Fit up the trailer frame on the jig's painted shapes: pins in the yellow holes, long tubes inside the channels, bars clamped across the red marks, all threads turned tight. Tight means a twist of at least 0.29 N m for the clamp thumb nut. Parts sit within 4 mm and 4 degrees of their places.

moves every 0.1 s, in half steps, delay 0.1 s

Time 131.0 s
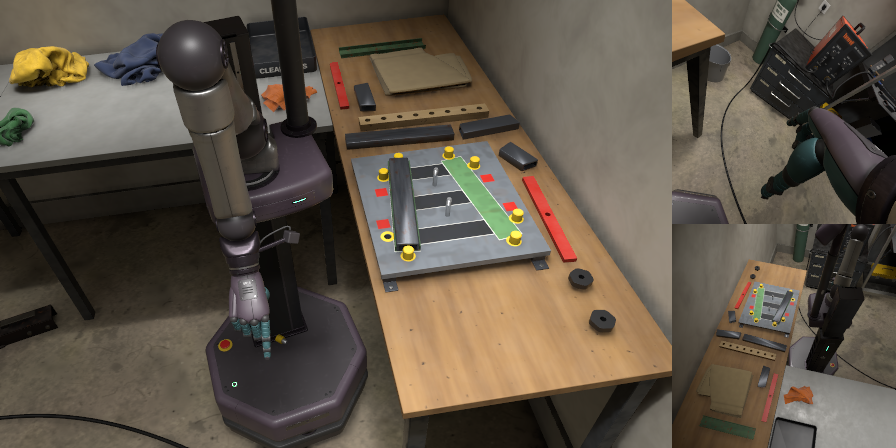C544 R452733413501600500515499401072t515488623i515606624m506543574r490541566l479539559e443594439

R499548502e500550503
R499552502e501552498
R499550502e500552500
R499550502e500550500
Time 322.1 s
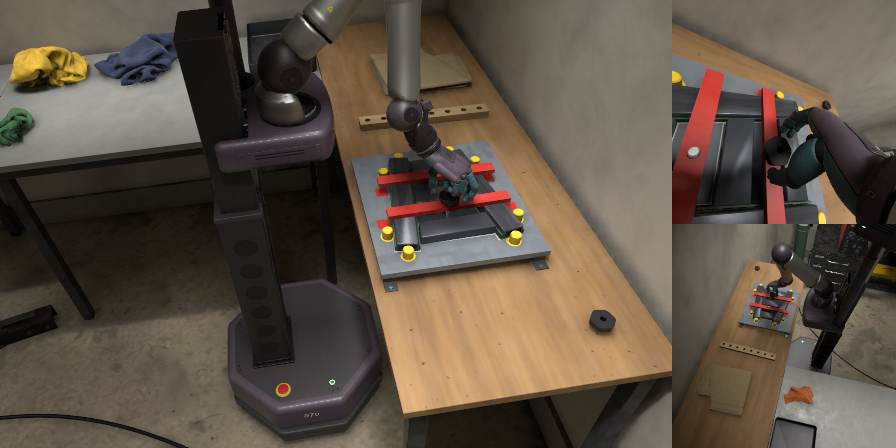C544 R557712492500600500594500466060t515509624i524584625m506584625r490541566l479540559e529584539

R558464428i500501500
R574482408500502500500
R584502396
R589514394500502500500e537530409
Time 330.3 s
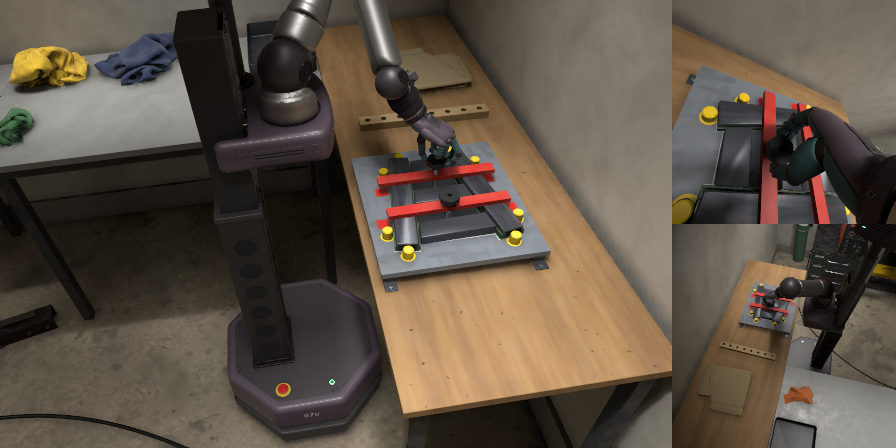C544 R553710522500600500595500470043t515519624i524576625m506577625r490543556l478542551e503593580

hold
R500500497
Re498512506
R500504497
R500508497
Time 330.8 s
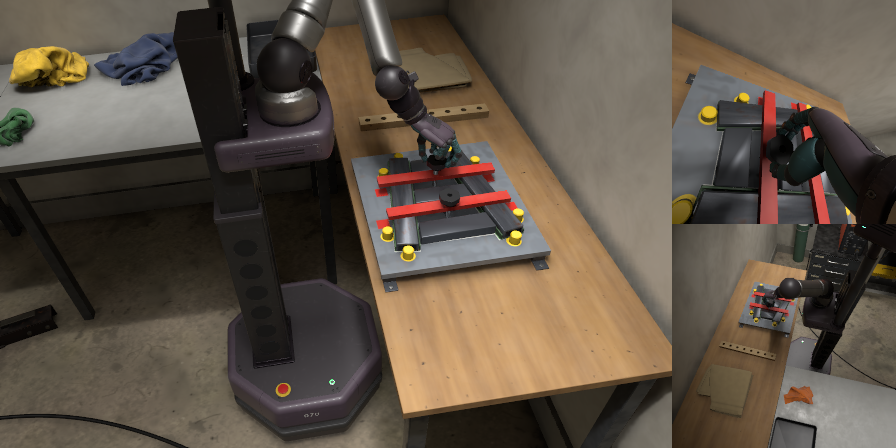C544 R553710521500600500595500470043t515519624i524576625m506577625r490543556l478542551e503594581

R500512497
R500514497e506530515
R498512499
R498508499
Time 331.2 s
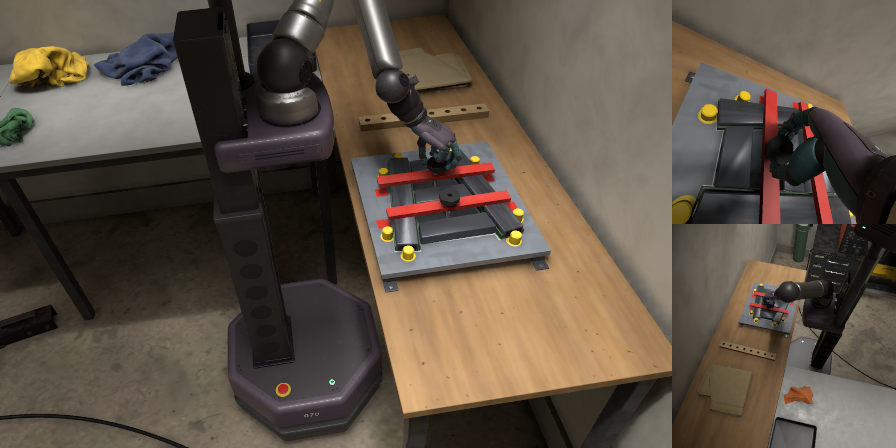C544 R553713521500600500595500470043t515518624i524576625m506577625r490543556l478542551e504597583

hold
hold
R500498497
hold
hold
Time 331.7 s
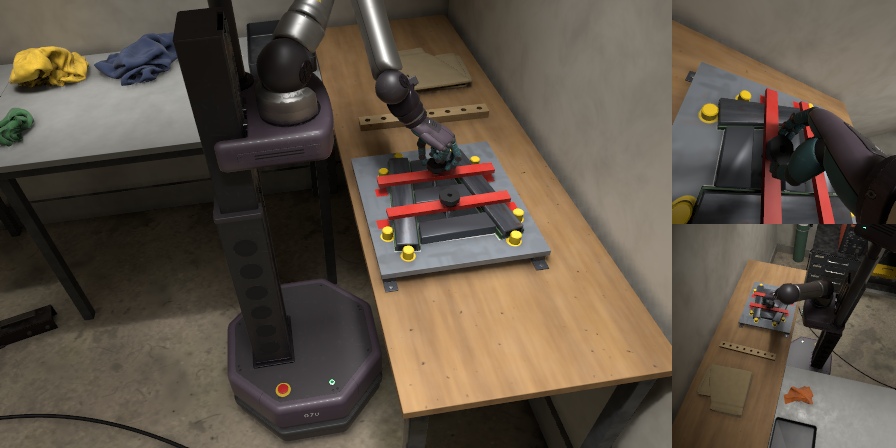C544 R553713522500600500595500470043t515518624i524576625m506577625r490543556l478542551e504599584

hold
R498500499
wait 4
Rt501511498i500495499m499494499
Rt500503500i500499500m500499500e496510507
R498502496t500498500i500502500m500501500
Rt500497500i500504500m501504500
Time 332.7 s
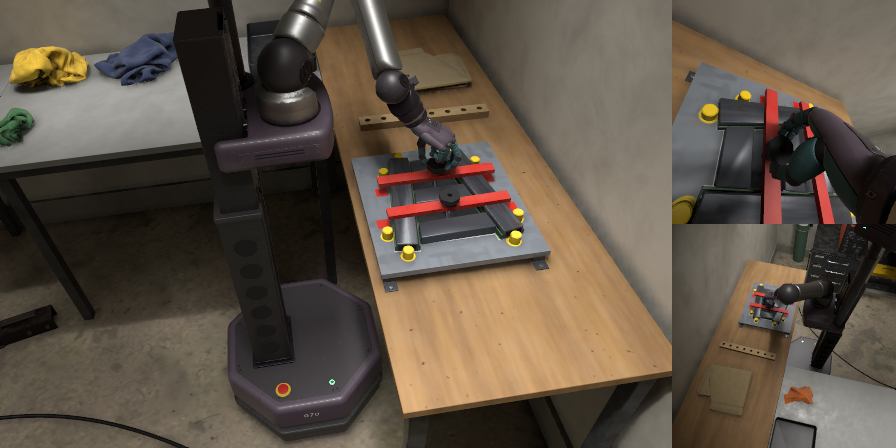C544 R553713522500600500595500470045t515517624i524576625m506577625r490543556l478542551e504599584

Rt500493500i500507500m500507500r500500501l500500501
Rt500482500i500515500m500517500r500500503l500498504
Rt500486500m500512500r500499504l500499503
Rr500498507l500499504
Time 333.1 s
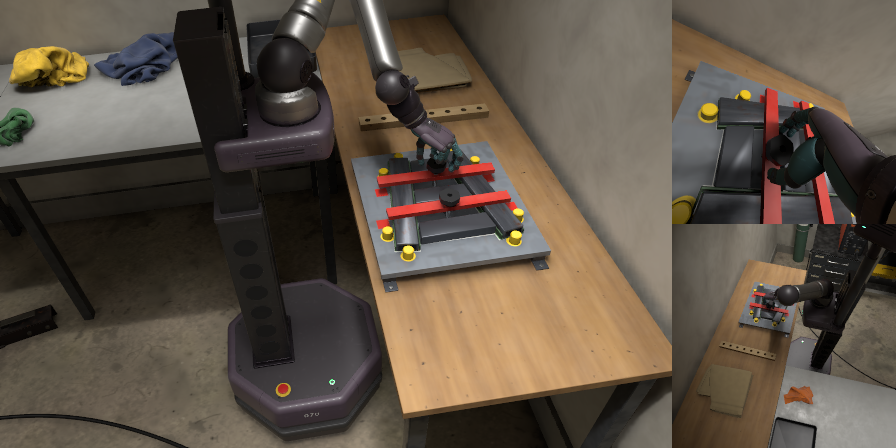C544 R553713521500600500595500470068t515505625i524588626m506589625r490542558l478541553e504601585

Rr500500504
Rr500501504l501498504
Rr500500502
Rr500500502l501499503e495510506
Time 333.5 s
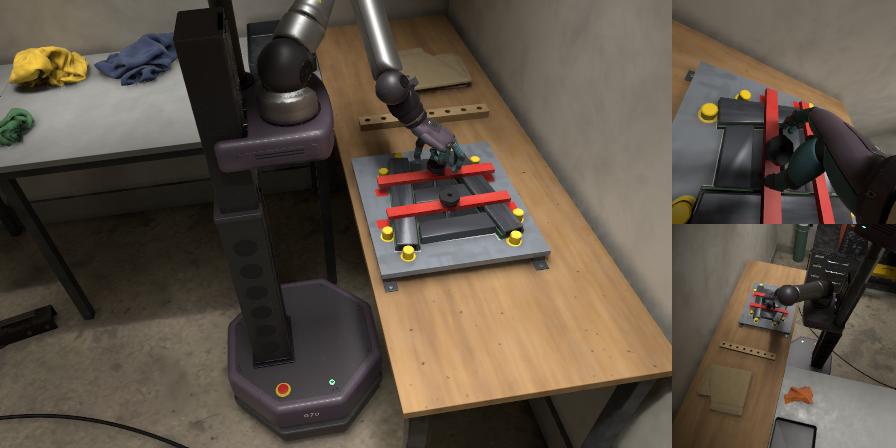C544 R553713521500600500595500470077t515500624i524592625m507593625r490542563l478539557e504601585

R498498499t500501500r500499501
Rr500499501
R503498497r500499501l500500501
R521500491
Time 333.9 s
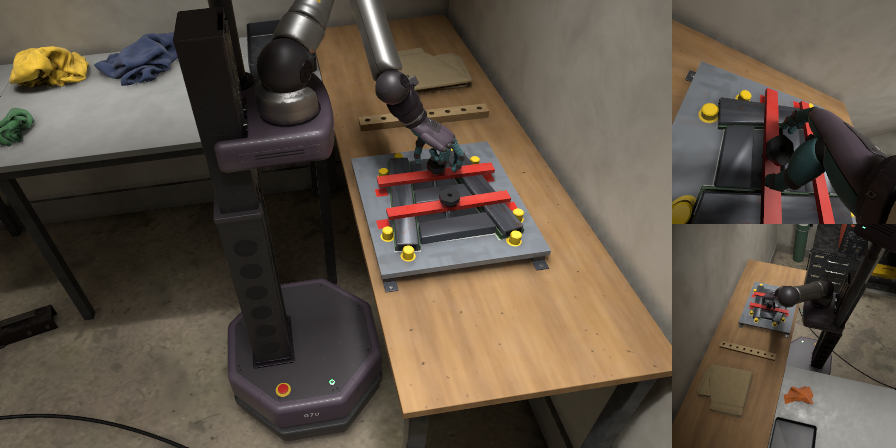C544 R553713522500600500595500470077t515501624i524592625m507593625r490541565l479539559e503601586

R539502491
R551502501
R553500511
R555498512t501504501
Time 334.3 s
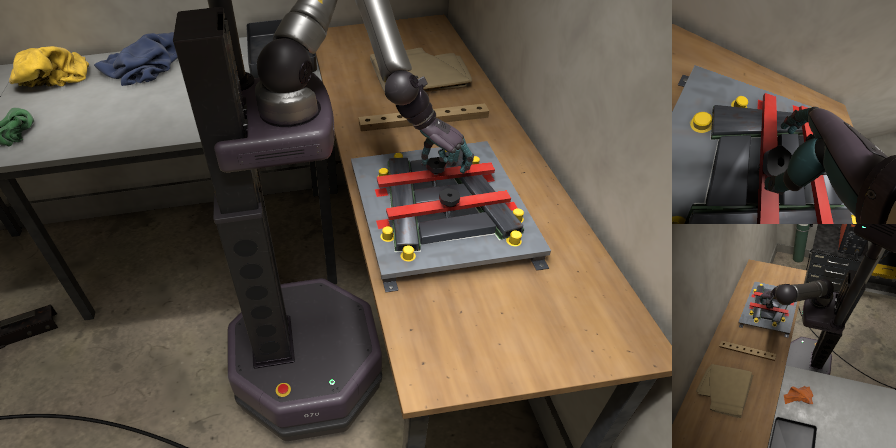C544 R559714521499600500595500470082t514495623i524592625m507593625r490540566l478539560e506601584

R558498499t501509501
R549500476t497511501
R535500459t493513501
R511500447t490511501
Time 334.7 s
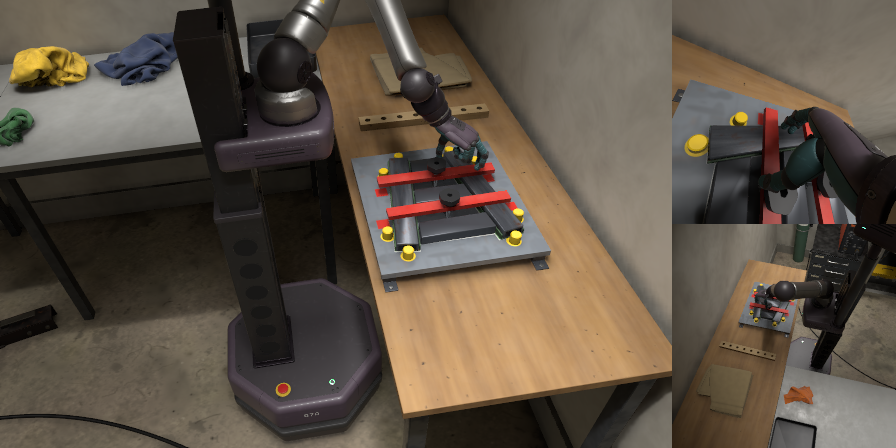C544 R569714522500600500595500470079t524498624i524592625m507593625r490540566l478539560e510600581

R488500446t487507500
R468500455t486501500
R453500471t488494499
R445502493t492489499
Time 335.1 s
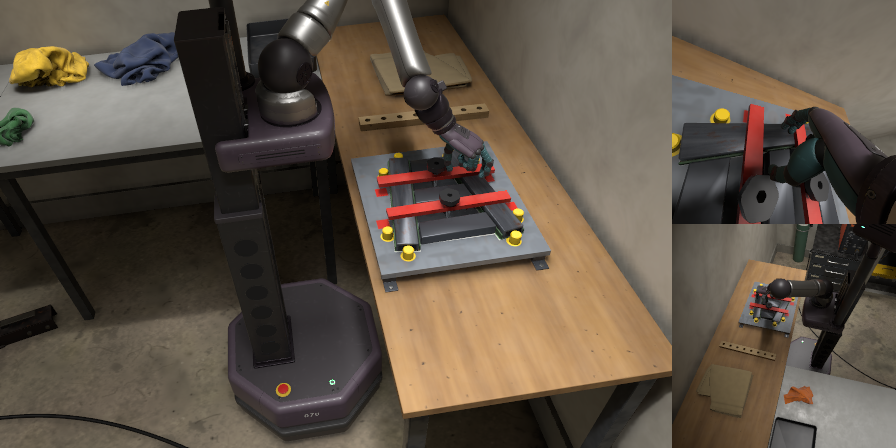C544 R568714514500600500595500469063t513515625i524592625m507593625r490540566l478539560e515601578

R449502514t497485499
R463502534500498500500t502484499e461498528
R481502547t506484499e458490522
R504500551t511489500e464484515
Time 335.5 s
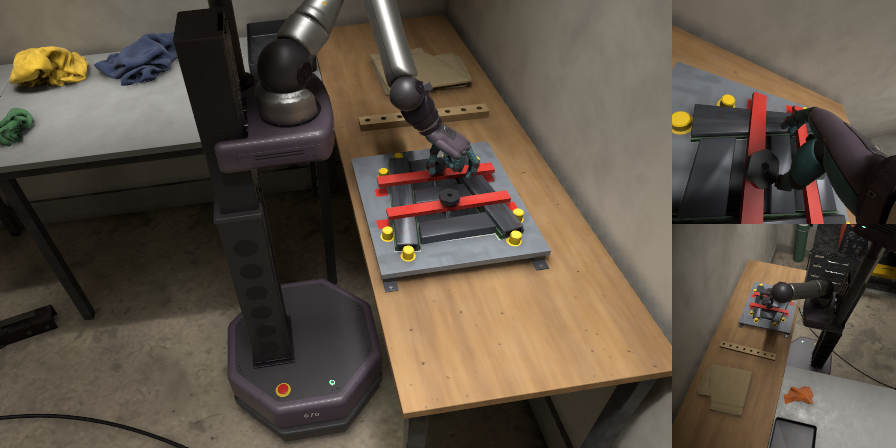C544 R560714515500600499595500470076t500502622i524592625m507593625r490540566l478539560e512603581

R525500545t515496501e478482505
R543498526t518501502e499484492
R553500508t516508503e518488481
R551500480t508512502e535496474
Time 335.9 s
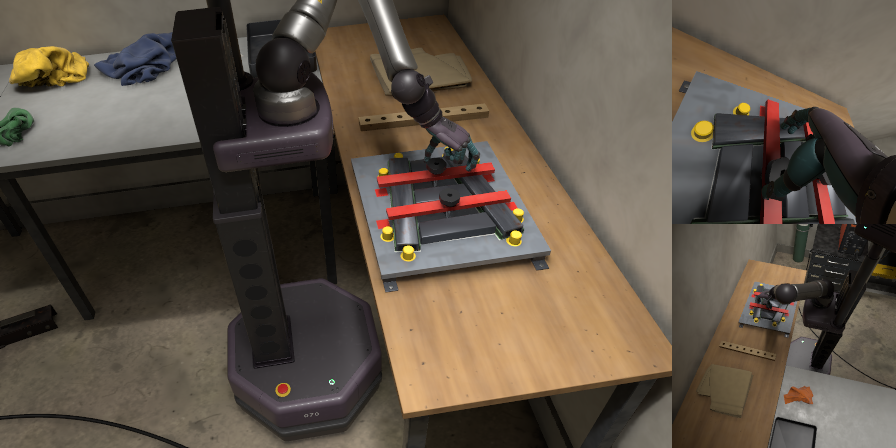C544 R564714523500600500596500471089t518488622i524592625m507593625r490540566l478539560e507601583

R535500461t500513502e540504474
R513498451t497512501e538510477
R491498448t492510501e530514486
R468500455t488506501e518520497
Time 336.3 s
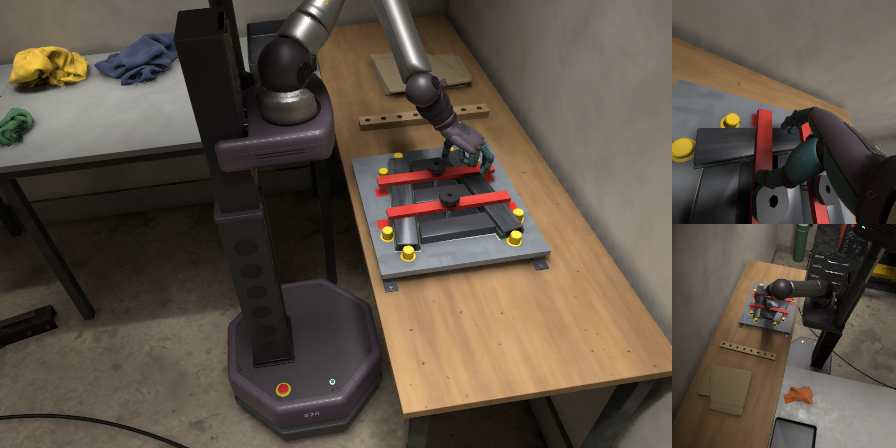C544 R570714518500600500595500470074t530503624i524592625m507593625r490540566l478539560e514600578

R453502469t486499501e504520508
R445504491t485492500e488518521
R444506513t487484499e473514529
R458506535t492477499e459508533
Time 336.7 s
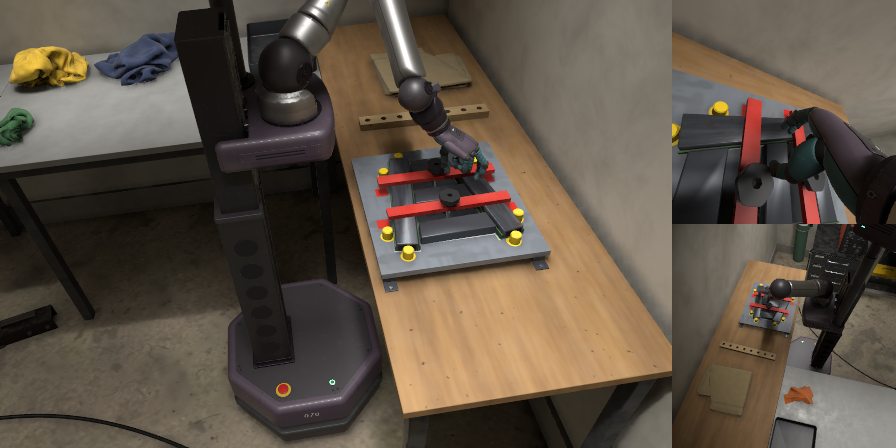C544 R564713513500600500595500469057t512521624i524592625m507593625r490540566l478539560e515602578

R476506550t501473499e456500528
R503502552t507479499
R524500543t512489500
R542500525t514497501
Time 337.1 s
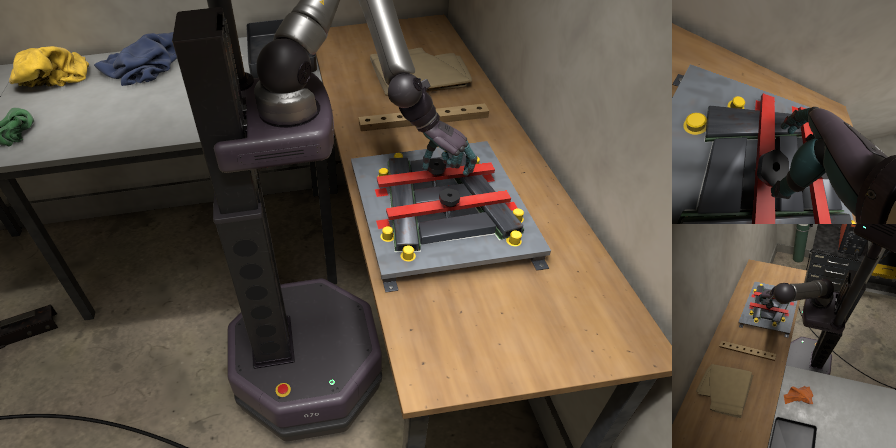C544 R561714520500600499596500471087t504491621i524592625m507593625r490540566l478539560e509602582

R550500505t513504502
R547500482t508510502
R534500463t501513502
R513500451t496513501
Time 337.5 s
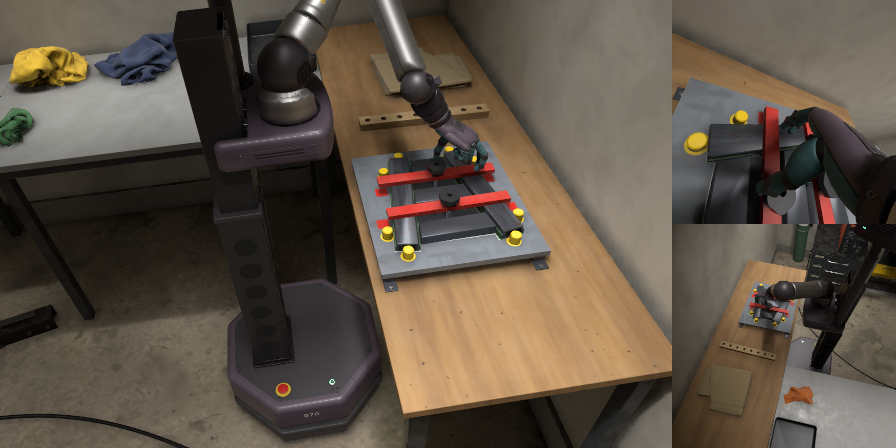C544 R568714522500600500595500470087t525491623i524592625m507593625r490540566l478539560e510600581

R491500445t494511501
R467502452t485508501e521520497
R451502465t482501501e508520506
R444504489t483492500e489518519
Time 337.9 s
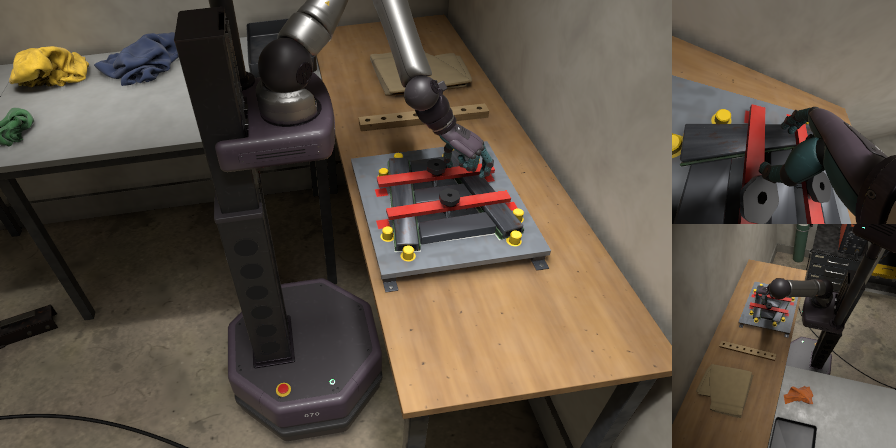C544 R569714514500600500595500469064t526514624i524592625m507593625r490540566l478539560e516601577

R444506513t486485499e472516531
R459506536t494479499e459508533
R479504550t502478499e456498528
R504502551t507484500
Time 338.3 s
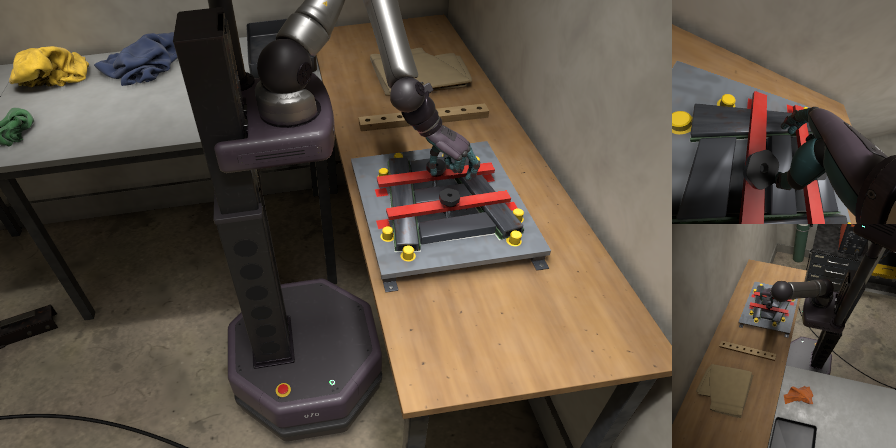C544 R560715515500600500595500470074t501503622i524592625m507593625r490540566l478539560e513603580

R525500545t512494501
R542500528t516500502
R553500508t518507503
R552500481t511513502
